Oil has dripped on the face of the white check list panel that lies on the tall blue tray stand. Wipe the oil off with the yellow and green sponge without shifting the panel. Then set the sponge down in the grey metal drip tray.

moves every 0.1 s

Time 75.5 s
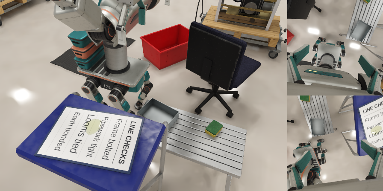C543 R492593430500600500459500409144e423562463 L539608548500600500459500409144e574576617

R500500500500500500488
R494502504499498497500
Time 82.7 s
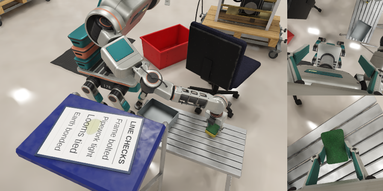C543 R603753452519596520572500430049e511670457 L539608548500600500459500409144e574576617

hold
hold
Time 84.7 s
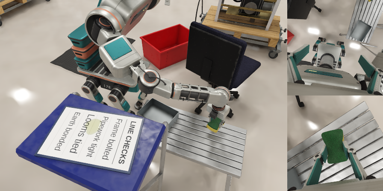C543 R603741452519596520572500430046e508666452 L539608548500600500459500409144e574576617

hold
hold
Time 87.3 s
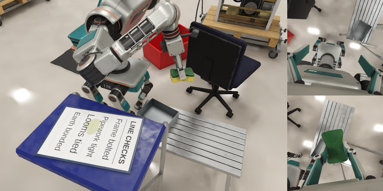C543 R539643443532595496506493400045e453626424 L539608548500600500459500409144e574576617

R442455485500515490500
R440460481500514489500
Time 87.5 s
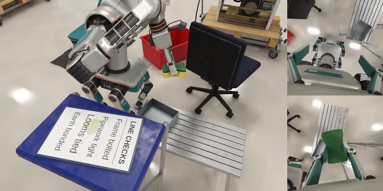C543 R529635440537592492496493400045e444625424 L539608548500600500459500409144e574576617

R437466476501514489500
R436472471502514490500
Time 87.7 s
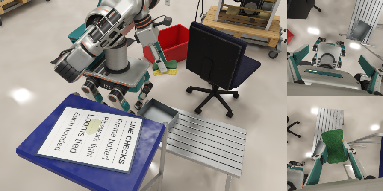C543 R518629436543590489488494401045e432625426 L539608548500600500459500409144e574576617

R436479466503513492500
R437487461504512494500
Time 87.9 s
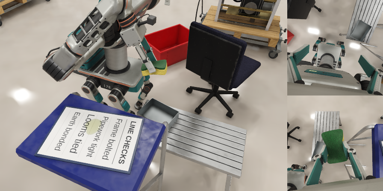C543 R510626432546588488481496402045e420627429 L539608548500600500459500409144e574576617

R439494455504511496500
R441500451504511498500e454508524
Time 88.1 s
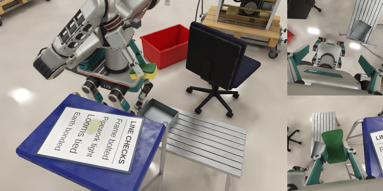C543 R497625422548587487473500404045e409628433 L539608548500600500459500409144e574576617

R443506448504511501500e464507521
R445510446504511504500
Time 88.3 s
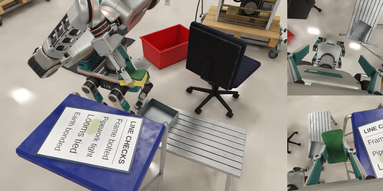C543 R487626413547587486467503406045e402630437 L539608548500600500459500409144e574576617

R448514444504510506500
R450516443504510508500
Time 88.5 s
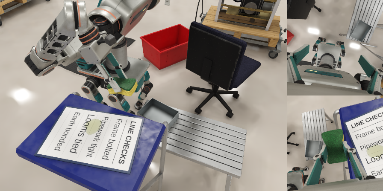C543 R478628404544589486462505408045e397630440 L539608548500600500459500409144e574576617

R452519442503510509500
R455521442503510511500
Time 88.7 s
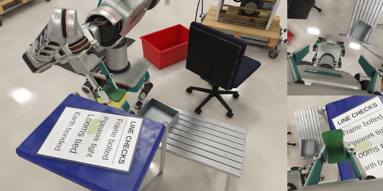C543 R469631394538591486456505410045e395627442 L539608548500600500459500409144e574576617

R460521446502509511500
R467519453502507511500
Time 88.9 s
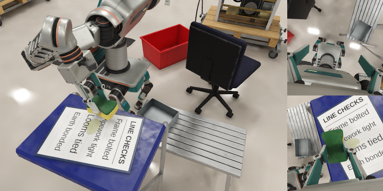C543 R464634386533593486453504412045e395625442 L539608548500600500459500409144e574576617

R475515462501506509500
R482512472500504507500
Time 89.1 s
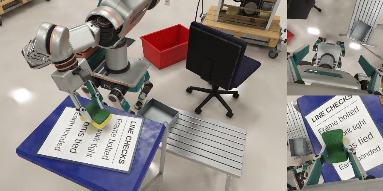C543 R459637379528595487449503414045e397622442 L539608548500600500459500409144e574576617

R490507483
R496504492
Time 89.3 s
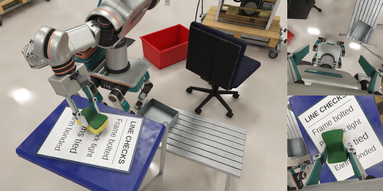C543 R456638375524596486448501415045e398621441 L539608548500600500459500409144e574576617

R499501497499501501500
hold
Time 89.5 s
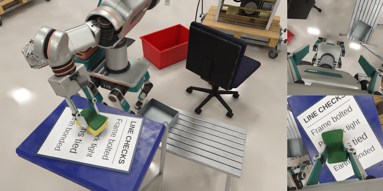C543 R456639375524596486447500415045e398621441 L539608548500600500459500409144e574576617

hold
hold
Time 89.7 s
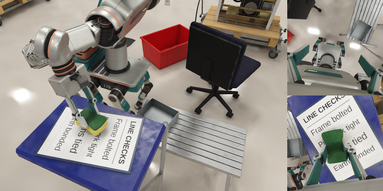C543 R456639375524596485447500415045e398621441 L539608548500600500459500409144e574576617

hold
hold
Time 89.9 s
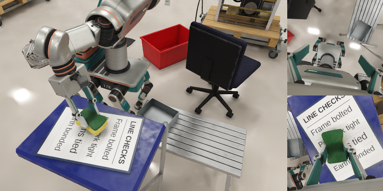C543 R456639375524596485447500415045e398621441 L539608548500600500459500409144e574576617

R501499500
hold
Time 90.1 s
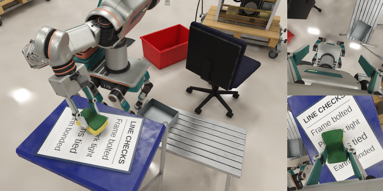C543 R456638375524596485447500415045e398621441 L539608548500600500459500409144e574576617

hold
hold
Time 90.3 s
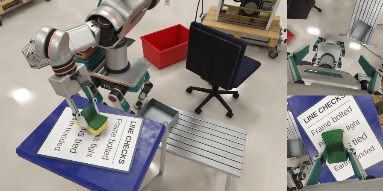C543 R456638375524596485447500415045e398621441 L539608548500600500459500409144e574576617

hold
R500502500
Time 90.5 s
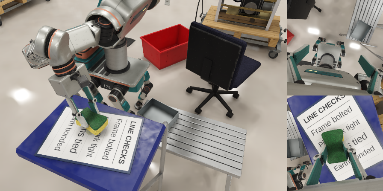C543 R456638375524596485447500415045e398621441 L539608548500600500459500409144e574576617

R500505500
R500506500
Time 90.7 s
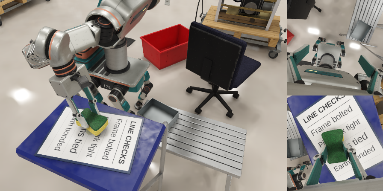C543 R456639375524596485447500415045e398621441 L539608548500600500459500409144e574576617

R500507500
R499507500
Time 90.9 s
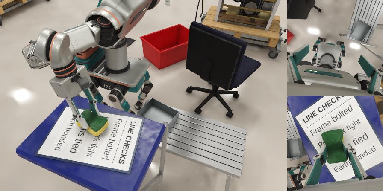C543 R456640375524596485447500415045e397622441 L539608548500600500459500409144e574576617

R499507500
R500506500
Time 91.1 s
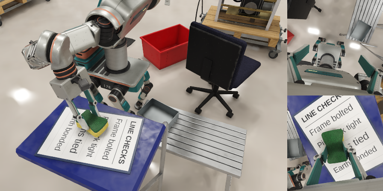C543 R456642375524596485447500415045e397622442 L539608548500600500459500409144e574576617

R500507500
R500507500
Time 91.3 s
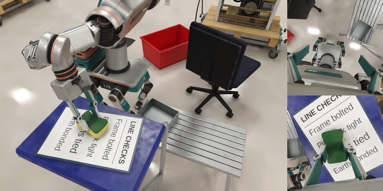C543 R456643375524596485447500415045e396623442 L539608548500600500459500409144e574576617

R500507500
R500507500
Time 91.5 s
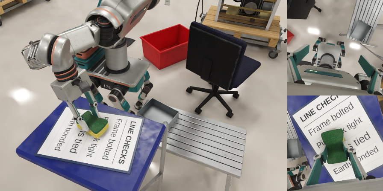C543 R456644375524596485447500415046e396623442 L539608548500600500459500409144e574576617

R500499500
hold
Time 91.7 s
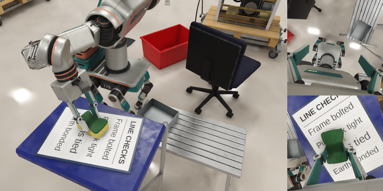C543 R456643375524596485447500415046e396623442 L539608548500600500459500409144e574576617

hold
hold
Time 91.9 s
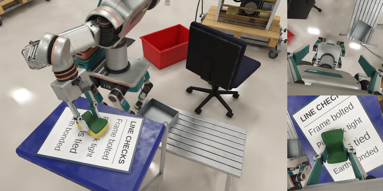C543 R456643375524596485447500415046e396623442 L539608548500600500459500409144e574576617

hold
hold
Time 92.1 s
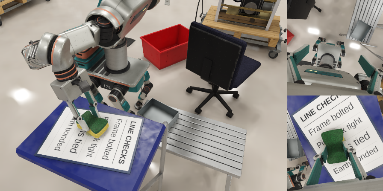C543 R456643375524596485447500415046e396623442 L539608548500600500459500409144e574576617

R499500500
R496500500
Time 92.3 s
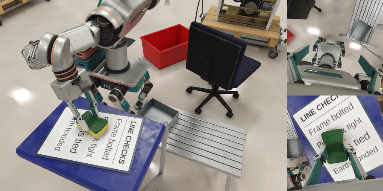C543 R456643375524596485447500415046e396623442 L539608548500600500459500409144e574576617

R492500495
R489500489
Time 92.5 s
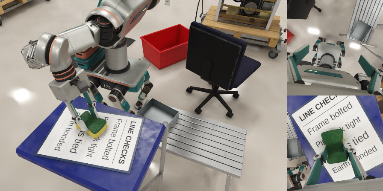C543 R455643375524596485447500415046e396623442 L539608548500600500459500409144e574576617

R489500481
R492501478
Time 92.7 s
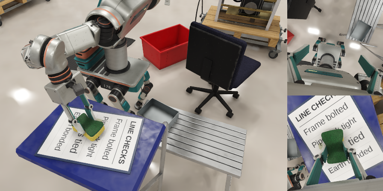C543 R453643372524596485447500415045e396622442 L539608548500600500459500409144e574576617

R501501485
R509501495
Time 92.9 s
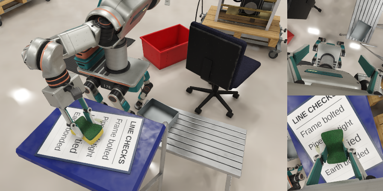C543 R453643368524596486447501415046e398622440 L539608548500600500459500409144e574576617

R517500509
R521500519
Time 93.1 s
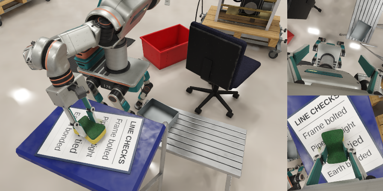C543 R456643370524596485447500415046e399622440 L539608548500600500459500409144e574576617

R520500527
R516500530e492506505
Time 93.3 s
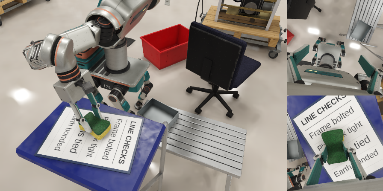C543 R459643375523596485447499415046e398622441 L539608548500600500459500409144e574576617

R510501528
R503500523
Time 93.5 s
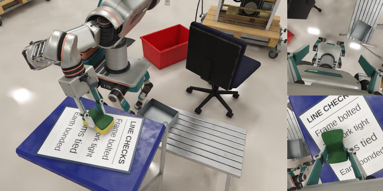C543 R461643379523596485447499415046e396623442 L539608548500600500459500409144e574576617

R494500512
R487500502
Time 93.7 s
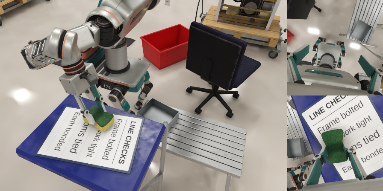C543 R461643382523596485447499415046e395624443 L539608548500600500459500409144e574576617

R482501490
R479501480
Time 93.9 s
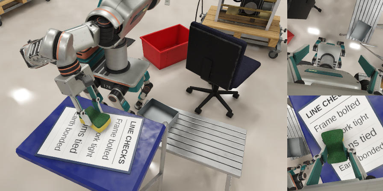C543 R457643380524596485447500415046e393623444 L539608548500600500459500409144e574576617

R480501473
R483500470
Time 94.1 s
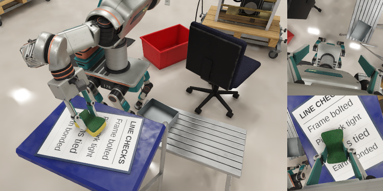C543 R453643375524596486447500415046e394622444 L539608548500600500459500409144e574576617

R491500472
R497501478
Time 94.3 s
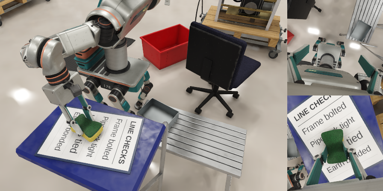C543 R452643370524596486447501415046e396621442 L539608548500600500459500409144e574576617

R506501487
R512500498
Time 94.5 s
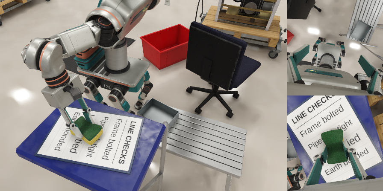C543 R452643368524596486447501415046e398621441 L539608548500600500459500409144e574576617

R518500510
R521499519500500500500e500506499
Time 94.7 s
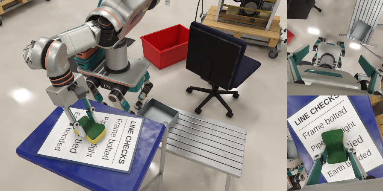C543 R456643370523596485447500415046e399621440 L539608548500600500459500409144e574576617

R520493521
R517487519500499500500
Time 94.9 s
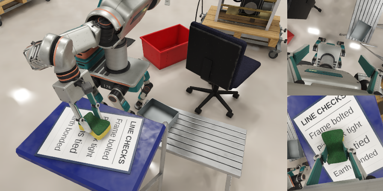C543 R459642374523596485447500415045e399622440 L539608548500600500459500409144e574576617

R514484517500495501500
R513485517499490502500
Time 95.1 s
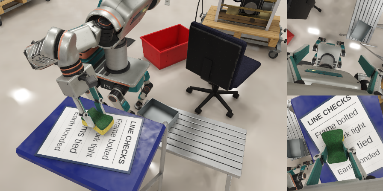C543 R462639377523596486450499414045e399622440 L539608548500600500459500409144e574576617

R515485520499484503500e503485500
R518484524498480504500e502481502
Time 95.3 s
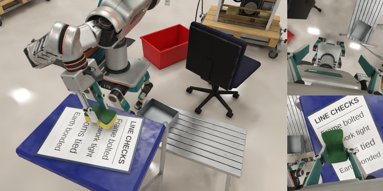C543 R464636380523597487459498409045e400620440 L539608548500600500459500409144e574576617

R520483527498478505500e504477502
R521485527499478505500e506480501
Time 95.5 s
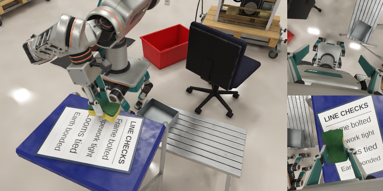C543 R468633385521597489471495404045e401616440 L539608548500600500459500409144e574576617

R516490519500484503500
hold
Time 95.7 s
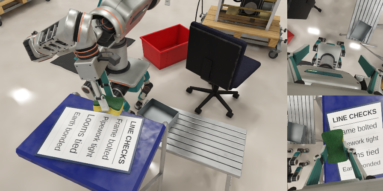C543 R471632388520598491481494402045e402613440 L539608548500600500459500409144e574576617

R502498503
hold
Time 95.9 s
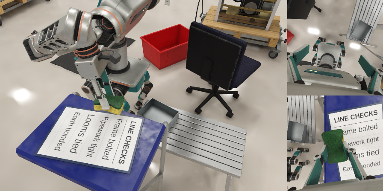C543 R471631389520598491482495402045e402612440 L539608548500600500459500409144e574576617

hold
hold
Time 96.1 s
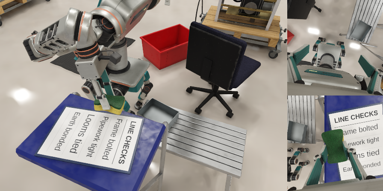C543 R471632389520598491482495402045e402612440 L539608548500600500459500409144e574576617

R509499510501494501500
R520498521501488502500
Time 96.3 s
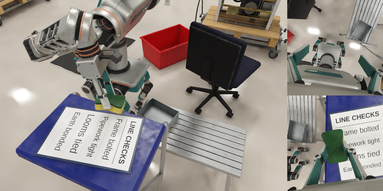C543 R472631390520598492485495401045e402612440 L539608548500600500459500409144e574576617

R533499534502480503500
R540503542503475503500
